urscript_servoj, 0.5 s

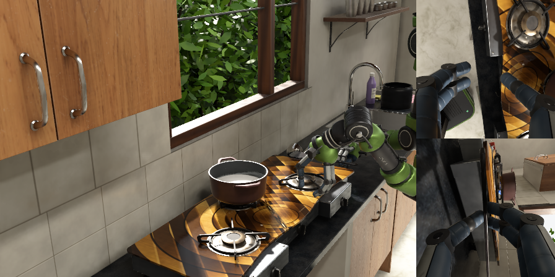R joints 57 -2 88 38 -108 -115, 373 -334 855, 44 89 -12, 8 9 99, 0, tips 0 -9 145, 12 8 146, -12 7 146. L joints 35 4 135 39 -99 130, 462 398 1052, 28 14 -95, 84 -51 17, 41, tips 0 30 146, 12 -28 147, -12 -28 146. Torso joints 648. Base. Camera 392 1698 1638, 26 -91 -32, -96 -26 -4
servoj([0.9934, -0.0298, 1.5291, 0.6563, -1.8902, -2.0098]) # right
rq_move(255) # right
set_thumb([0.000, -0.009, 0.145]) # right
set_index([0.012, 0.008, 0.146]) # right
set_middle([-0.012, 0.007, 0.146]) # right
servoj([0.6154, 0.0735, 2.3554, 0.6757, -1.7215, 2.2648]) # left
rq_move(173) # left
set_thumb([0.000, 0.030, 0.146]) # left
set_index([0.012, -0.028, 0.147]) # left
set_middle([-0.012, -0.028, 0.146]) # left
set_torso([0.648])
set_base([0.000, 0.000, 0.0000])

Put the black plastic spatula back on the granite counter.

servoj([0.8709, -0.0418, 1.6038, 0.3287, -1.7727, -2.0460]) # right
set_thumb([0.000, 0.012, 0.133]) # right
set_index([0.012, -0.015, 0.133]) # right
set_middle([-0.012, -0.015, 0.133]) # right
servoj([0.6151, 0.0735, 2.3558, 0.6746, -1.7223, 2.2645]) # left
set_thumb([0.000, 0.029, 0.146]) # left
set_index([0.012, -0.029, 0.147]) # left
set_base([0.000, 0.000, 0.0002])
